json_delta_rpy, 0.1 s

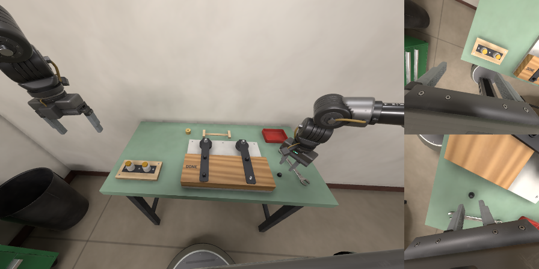R 433 -405 943, 0 0 -100, 86 51 0, 33. L 503 382 1146, 0 0 -100, 0 -100 0, 110. Base. Camera 131 -7 1455, 71 -5 -70, -7 -100 0

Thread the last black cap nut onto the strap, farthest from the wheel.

{"right": {"position": {"x": -0.4, "y": -0.7, "z": -8.4}, "rotation": {"roll": 0.1, "pitch": 0.0, "yaw": 0.3}}}
